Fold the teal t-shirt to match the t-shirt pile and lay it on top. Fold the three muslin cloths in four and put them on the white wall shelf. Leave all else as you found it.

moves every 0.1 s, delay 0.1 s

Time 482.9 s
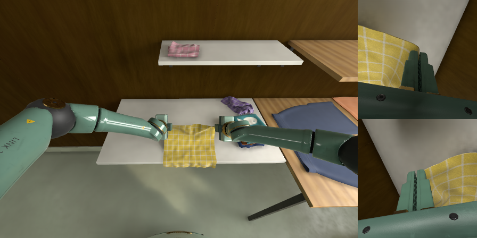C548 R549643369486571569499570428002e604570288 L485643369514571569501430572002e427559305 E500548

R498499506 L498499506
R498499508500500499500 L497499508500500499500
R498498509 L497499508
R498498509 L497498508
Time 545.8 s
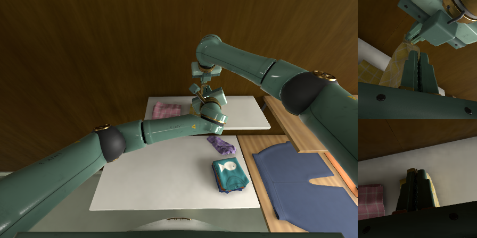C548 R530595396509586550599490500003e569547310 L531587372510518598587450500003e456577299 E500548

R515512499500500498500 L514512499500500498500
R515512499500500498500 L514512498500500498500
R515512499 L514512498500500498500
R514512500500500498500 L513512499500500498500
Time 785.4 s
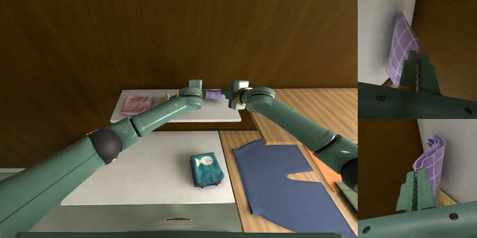C548 R552601385474545586500589453003e608581278 L524601386526545586500411546005e450581297 E500548

R499509488504500500500 L500509488504500500500
R499509489504500500500 L499509489504500500500
R500510489505500500500 L500510489504500500500
R500510490505500500500 L501510490504500500500
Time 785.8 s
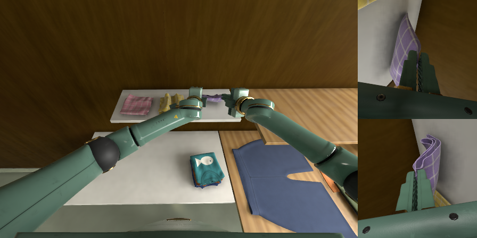C548 R552605380474540588500591458003e609585272 L524605381526540588500409541005e448586294 E500548

R500510490504500500500 L500510491504500500500
R499509491504500500500 L499510491504500500500
R499509491504500500500 L499510491505500500500
R499510492504500500500 L500509492505500500500
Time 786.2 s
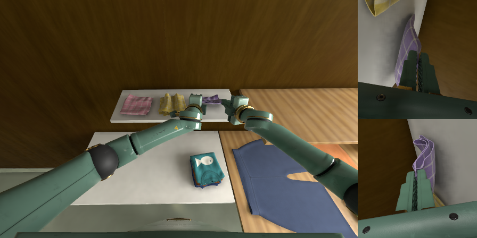C548 R552609377474535590500593464003e608590267 L524609378526535590500407536005e447590291 E500548

R500510492504500500500 L500509492504500500500
R500509493504500500500 L500509493503500500500
R500507495503500500500 L500508494503500500500
R499505496502500500500 L500505496503500500500
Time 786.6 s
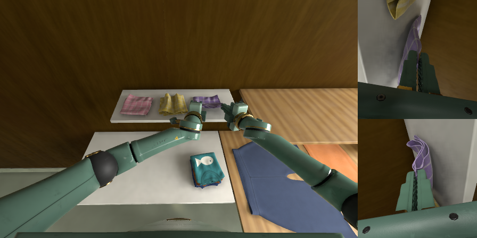C548 R552613374474530592500595469003e606594262 L524613375526530592500405531005e447592288 E500548

R500503498
R500501499501500500500
hold
hold
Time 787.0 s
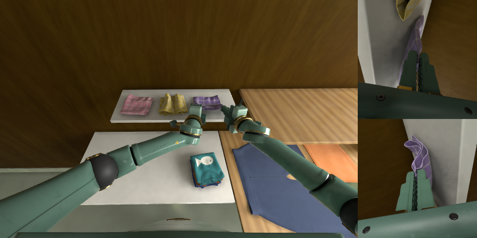C548 R552614373474528592500596471003e606595261 L524614374526528592500404529005e447593288 E500548

hold
hold
hold
L500499500
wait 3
R500500499 L499501499
R500501498501500500500 L499502498501500500500
R500503497502500500500 L499503497
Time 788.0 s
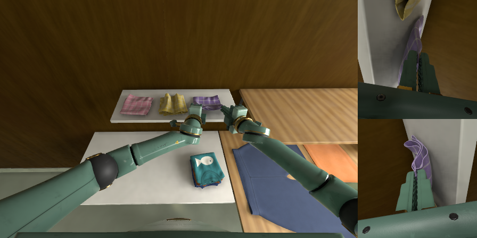C548 R552614373474528592500596471003e606596261 L524614374526528592500404529005e447593288 E500548

R499504496502500500500 L500504496502501500500
R499504496502500500500 L500505496502501500500
R499505496502500500500 L499505496502500500500
R499505496502500500500 L499505496502500500500
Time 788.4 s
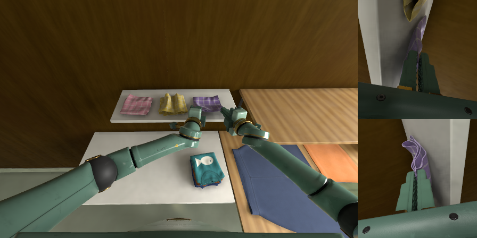C548 R552616372474526593500596473003e604598258 L524616373526526593500404527005e446594287 E500548

R500505496502500500500 L499505496502500500500
R500503497502500500500 L500504496502500500500
R499502498 L500503497
hold
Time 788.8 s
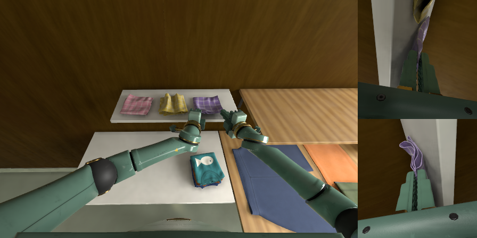C548 R552618370474524594500597476003e602600256 L524618371526524594500403525005e446596285 E500548

R500500499
hold
hold
R500498500501500500510 L500498500500500501510
R500497500 L500496500500500501508
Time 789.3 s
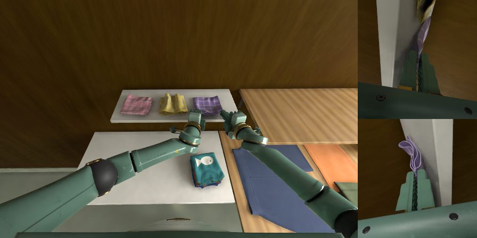C548 R552618370474524594500597476003e602600256 L524619371526524594500403524005e446596285 E500548

R500497500
hold
R501499499 L498500499
R503499499 L496499498
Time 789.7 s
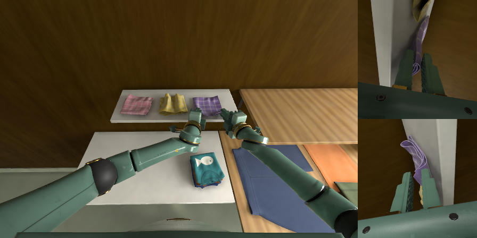C548 R552618370474523594500597476013e603600256 L524618371526524594501403525013e446596285 E500548

R505499497499500500500 L494499497
R506499496 L493499496499499500503
R507499495499500500500 L493500495
R507499494499500500500 L494499494499500500500
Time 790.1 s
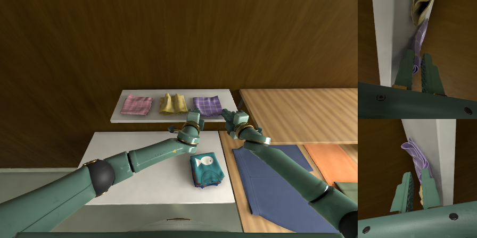C548 R554617369474524594500597475013e605598255 L521617370525525594501403525016e444597284 E500548

R506500493 L494499493
R505500492499500500503 L494499492499500500500
R504499491 L495499491
R504498489499500500500 L496499490499500500500
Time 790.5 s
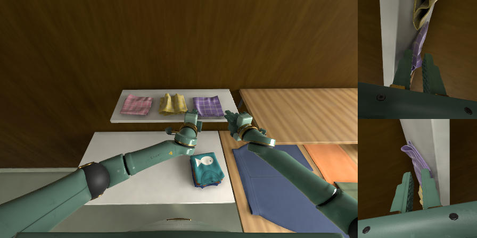C548 R557617366474525593500597474016e608597252 L519617367526526593501404527016e440598283 E500548

R503498488 L497499488e492503497
R503497487 L498497486
R502496485 L498496485
R501495485 L498495485
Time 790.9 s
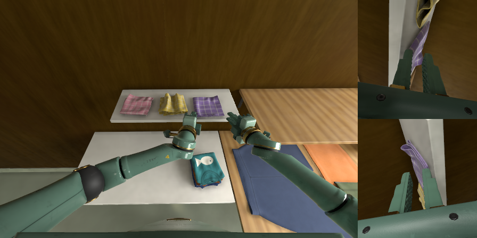C548 R558616361474526593500596473016e611596248 L518616362526527593501404527016e437600281 E500548

R500496486 L499495486
R500496489 L499496490
L500498495
hold
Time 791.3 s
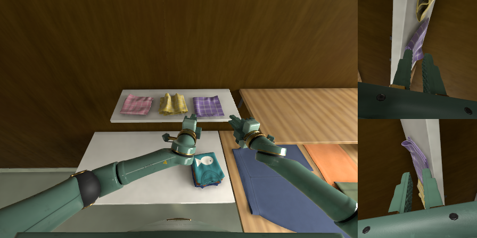C548 R558615356474526593500596473016e612595244 L517615357526527593501404527016e436601279 E500548

hold
hold
R499496503497501500500 L496499498500500500503
R497492508495501500495 L493499497500500500504
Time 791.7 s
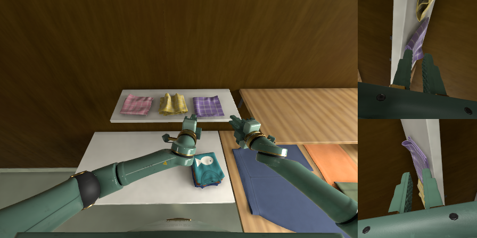C548 R558615356474526593500596473016e613595245 L517615357526526593501404527016e436601279 E500548

R496487514492502500500 L488499496
R495485518490502499493 L485498496501499499500
R495485520488502499500 L482498495
R495487520488501499494 L482499495502499500503
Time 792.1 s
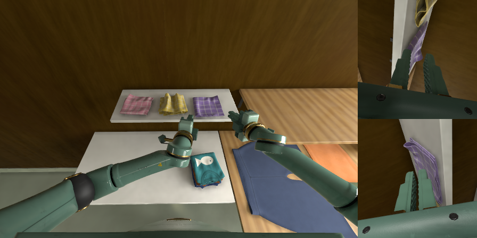C548 R556609362477537590500592462006e614589258 L512614355525526593500404527020e430602276 E500548

R495489520488501499500 L483499496
R495491521488502499500 L483499497
R495495522488502499500 L482499499501500500500e483497498
R494498523489501499500 L481500500502499500503e483497498
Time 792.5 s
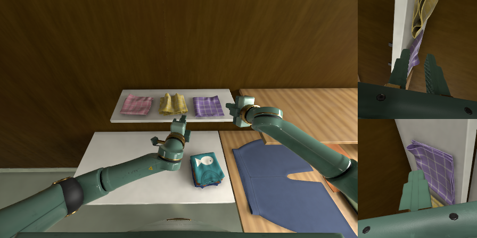C548 R554605371479552583500585447000e611584271 L505614354524524594500403525023e423602275 E500548

R495499525489501499500 L480500500e484497497
R495500527489501499500 L480500499501499500500e484498496
R495500529489501499500 L479500500501499500500
R495501529489501499500 L480501500501499500503
